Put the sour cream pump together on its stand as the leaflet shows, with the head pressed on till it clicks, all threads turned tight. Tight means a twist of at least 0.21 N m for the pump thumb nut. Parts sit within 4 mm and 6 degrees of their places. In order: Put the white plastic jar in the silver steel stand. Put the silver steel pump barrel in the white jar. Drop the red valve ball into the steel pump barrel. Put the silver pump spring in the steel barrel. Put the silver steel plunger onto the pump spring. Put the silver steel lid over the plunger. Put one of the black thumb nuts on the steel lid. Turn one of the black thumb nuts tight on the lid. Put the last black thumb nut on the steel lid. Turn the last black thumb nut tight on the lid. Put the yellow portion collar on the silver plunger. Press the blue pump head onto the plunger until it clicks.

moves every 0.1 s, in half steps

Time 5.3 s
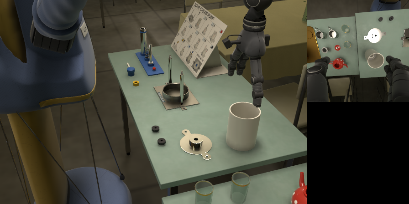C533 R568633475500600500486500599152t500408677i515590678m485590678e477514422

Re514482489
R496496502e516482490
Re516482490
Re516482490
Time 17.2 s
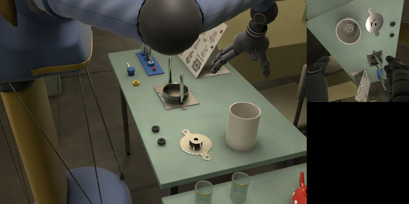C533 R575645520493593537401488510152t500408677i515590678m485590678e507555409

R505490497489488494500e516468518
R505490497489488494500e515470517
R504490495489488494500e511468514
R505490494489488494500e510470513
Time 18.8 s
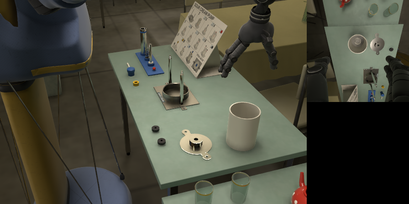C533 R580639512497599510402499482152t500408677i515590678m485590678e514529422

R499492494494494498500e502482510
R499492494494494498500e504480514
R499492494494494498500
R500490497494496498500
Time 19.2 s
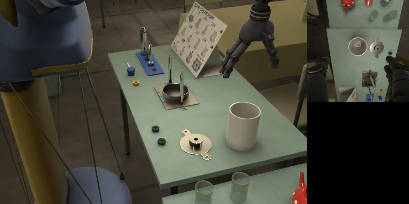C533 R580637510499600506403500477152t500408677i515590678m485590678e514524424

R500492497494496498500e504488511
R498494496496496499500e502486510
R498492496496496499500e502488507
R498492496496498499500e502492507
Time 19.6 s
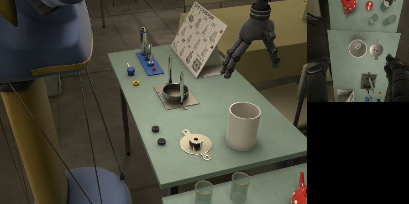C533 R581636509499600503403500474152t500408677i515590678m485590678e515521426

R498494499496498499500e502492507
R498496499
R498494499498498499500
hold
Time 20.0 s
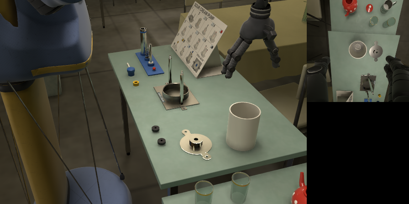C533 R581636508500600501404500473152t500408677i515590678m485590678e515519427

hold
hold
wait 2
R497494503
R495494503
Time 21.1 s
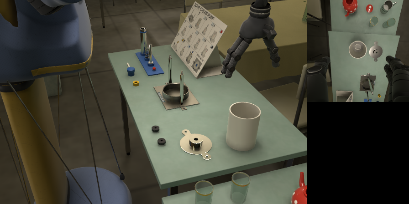C533 R581635508500600501404500473152t500408677i515590678m485590678e515519427

R500496497 B499502500
R500496497 B498503500
R501496496 B498505500
R502496491 B498506500
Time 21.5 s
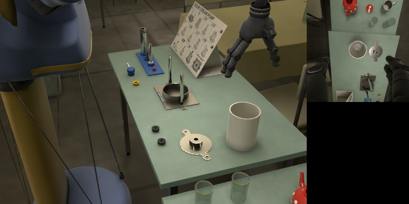C533 R581635508500600501404500473152t500408677i515590678m485590678e514519428

R506498489 B498507500
R507498488 B497507500
R507498485 B496508500
R505496484 B496510500
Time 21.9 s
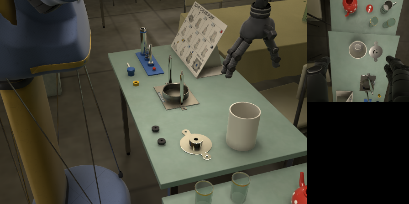C533 R581636508500600501404500473152t500408677i515590678m485590678e511520429

R507496482e498500499 B496511499
R511496483 B495511499
R512496482 B495512500
R509498476 B495513500
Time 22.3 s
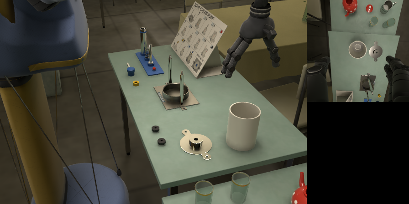C533 R581635508500600501404500473152t500408677i515590678m485590678e507520433

R512498476 B495514500
R513496474 B494514500
R515496476 B494515500
R513496474 B494515500
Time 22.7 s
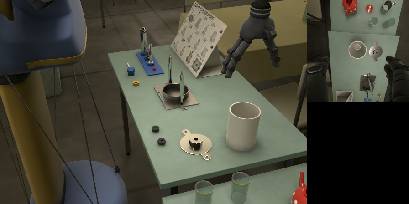C533 R581635508500600501404500473152t500408677i515590678m485590678e503521437

R513496474 B494515500
R514496473 B494516500
R516498471 B494516499
R514498473e500500500 B493516499
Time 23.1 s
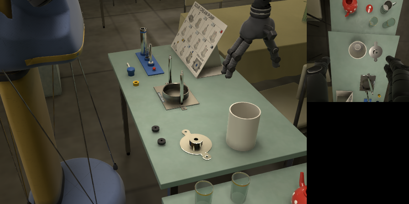C533 R581635508500600501404500473152t500408677i515590678m485590678e498522441

R513496472 B493516500
R514494473498500499500 B494516500
R514498473 B494516500
R516498474 B493516500
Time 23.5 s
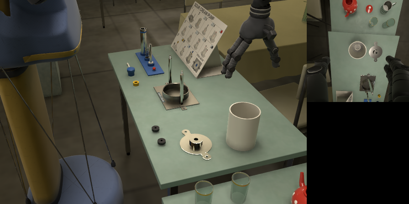C533 R580635507500600500404500473152t500408677i515590678m485590678e494522447

R514498473 B494515500
R511496473 B494515499
R513496474 B494515499
R510496478 B494514500
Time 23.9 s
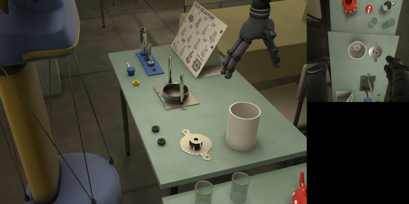C533 R580635507500600501404500473152t500408677i515590678m485590678e489523452

R512496479 B495513500
R510498478 B495513500
R509498479 B495512500
R510496482 B496511500
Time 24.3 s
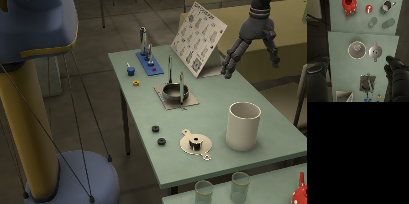C533 R580636507500600500404500473152t500408677i515590678m485590678e486523457

R508494484 B496510500
R507496485 B496509500
R506496487e505498507 B497508500
R506496489 B497507500
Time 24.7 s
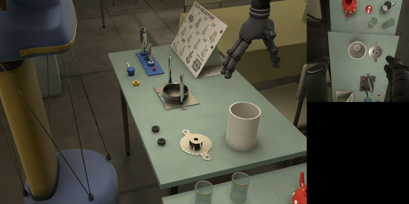C533 R580636507500600500404500473152t500408677i515590678m485590678e484523461

R505496491 B497506500
R501498493 B498506500
R499498494 B499505500
R500496497
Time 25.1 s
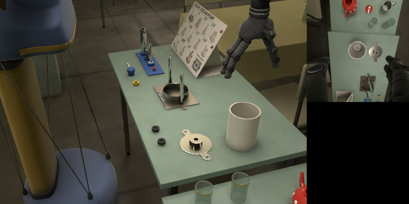C533 R580635507500600500404500473152t500408677i515590678m485590678e483523463

R500496500 B499501500
hold
hold
hold
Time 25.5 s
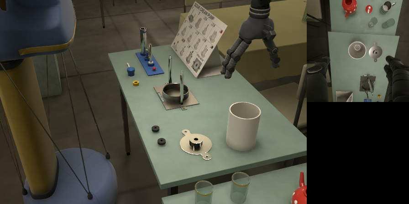C533 R580635507500600500404500473152t500408677i515590678m485590678e483523463

hold
R497514503t500505500i500495500m500495500
R497534503
R499552504t500504500i500496500m500496500
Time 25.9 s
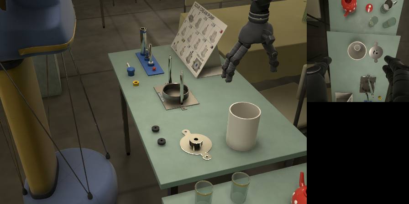C533 R580639507500600500404500473151t500412677i515586679m485586679e484525463

R501562506t500504500i500496500m500496500
R498574506
R498580506t500506502i500495501m500495501
R499576504t500501499i500499499m500499499e518554500
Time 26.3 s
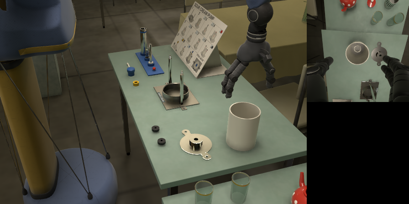C533 R580655508499600500404499473142t500417677i515581679m485581679e487532464

R501566506500498497500t500506501i500495501m500495501e515556497
R499550504t500499499i500501499m500501499e509558492
R497536503t500498499e506552492
R496522502
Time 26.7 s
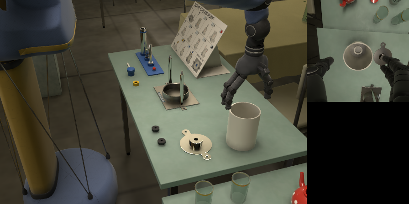C533 R581669509500600500404500472140t500418677i515580678m485580678e489543463

R496510502
hold
hold
R499496502
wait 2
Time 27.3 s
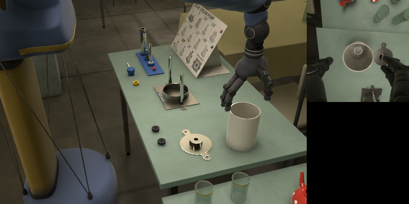C533 R581670509500600500404500472141t500417676i515581678m485581678e489544462

hold
R497520503
R497546503
R497556503
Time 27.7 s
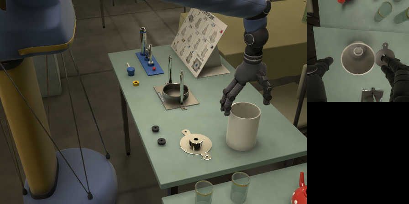C533 R581676509500600500404500472141t500417676i515581678m485581678e490547463

R499552502500502500500
R499542502
R497530503
R496514502e504524501
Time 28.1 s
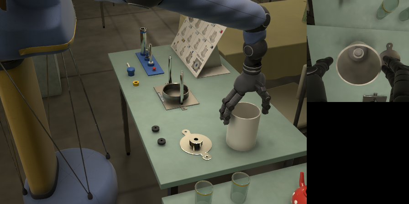C533 R581685509500600500404500473141t500417676i515581678m485581678e493552464

hold
hold
hold
Rt500506500i500495500m500495500
hold
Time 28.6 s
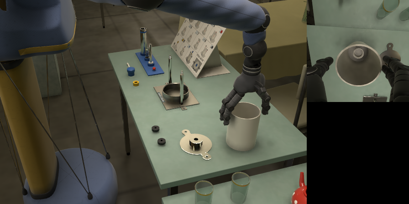C533 R581685509500600500404500473138t500419677i515580678m485580678e492553464

Rt500505500i500495500m500495500
Rt500502500i500495500m500495500
Rt500501500i500495500m500495500
Rt500502500i500495500m500495500
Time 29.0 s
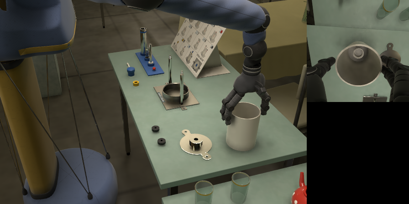C533 R581685509500600500404500473126t500424677i515573678m485573678e492553464

Rt500503500i500495500m500495500
Rt500504500i500495500m500495500
Rt500504500i500495500m500495500
Rt500503500i500495500m500495500
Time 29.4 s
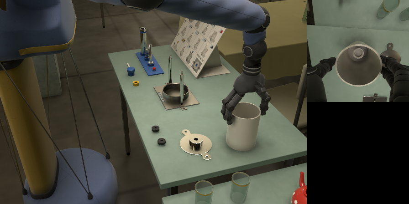C533 R581685509500600500404500473117t500428677i515568678m485568678e492553464

Rt500503500i500495500m500495500
Rt500504500i500494500m500494500
Rt500504500i500494500m500494500
Rt500504500i500494500m500494500
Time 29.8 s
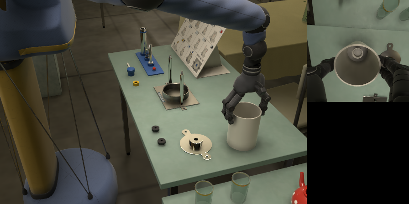C533 R581685509500600500404500473107t500432676i515561678m485561678e492553464

Rt500505501
Rt500517501i500488501m500488501
Rt500528500i500479500m500479500
Rt500531498i500477499m500477499
Rt500532498i500474498m500474498
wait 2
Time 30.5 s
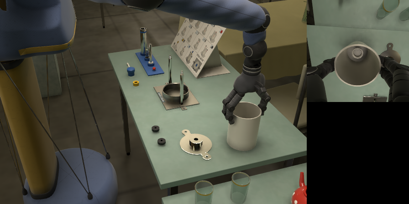C533 R581685509500600500404500473103t500435677i515560678m485561678e492553464

R496476502
R493454505
R489434517
R480426530
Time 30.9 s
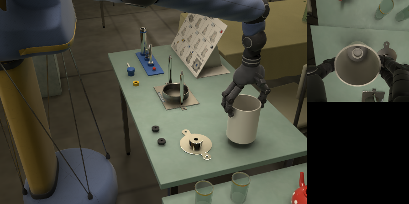C533 R579676511501600500404500473103t500435677i515560678m485561678e490550462

R466428552
R453434567e496472502
R447440578e499474504
R446440580e501476506
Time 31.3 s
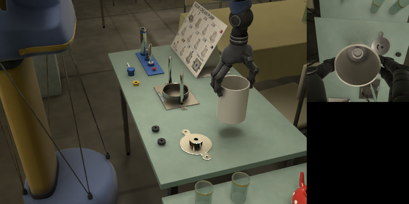C533 R570663525501600500404501473103t500435677i515560678m485561678e488544461

R446440580e506474512
R446442580
R446440580e507472516
R443442580e510450526
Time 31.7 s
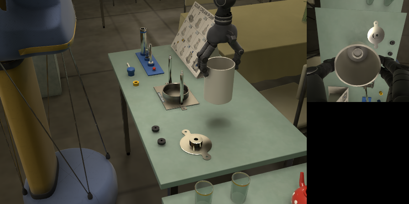C533 R560653539501600499404501473103t500435677i515560678m485561678e488538463

R444440581e509444528
R444440581e512454530
R444446581
R442450584e515458535
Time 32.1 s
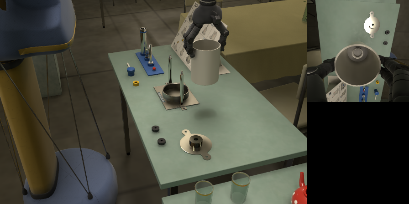C533 R547640559501600500404501473103t500435677i515560678m485561678e490527469

R442462587e517448545
R438472592e522456549
R436486592e528476548
R437494590e532486552
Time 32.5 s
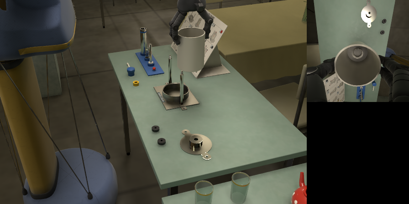C533 R534635577501600499404501473103t500435677i515560678m485561678e495517480

R438504589e537494556
R441516589e540504558
R452548569e542524550
R468576546e542546537
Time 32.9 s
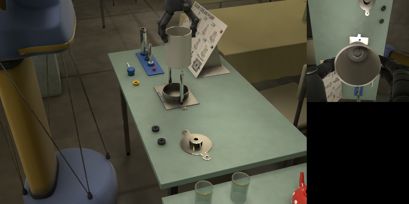C533 R524641592501600499404501473103t500435677i515560678m485561678e504517494

R484594523e538562520
R494598508
R497592500502500501500e525582497
R497582500
